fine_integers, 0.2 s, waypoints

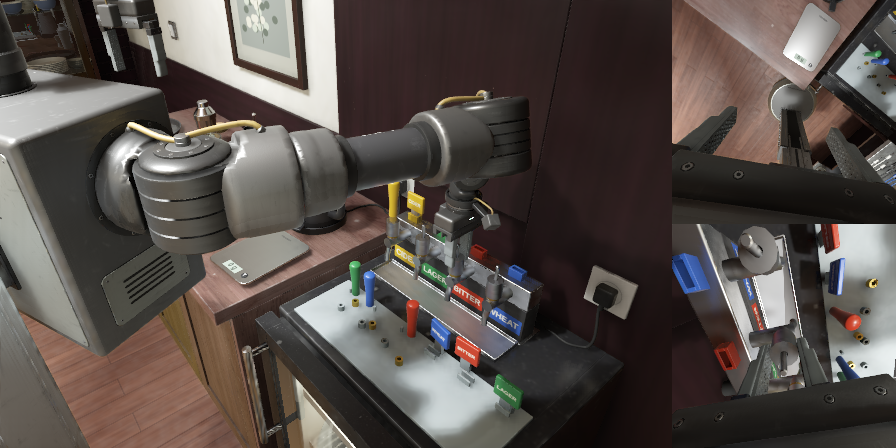R 586 -406 171, 0 0 -100, -92 38 0, 32. L 384 186 559, 0 0 -100, 0 -100 0, 110. Base. Camera -229 -616 766, 72 45 -53, 50 -86 -4
58644,-40583,17078,-17479,26089,-26,3176,38386,18610,55889,31408,7,-18,11000,0,0,0

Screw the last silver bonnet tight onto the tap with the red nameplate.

58612,-40679,17169,-15453,27342,-25,2787,38355,18541,55926,31415,12,-11,11000,0,-1,-1
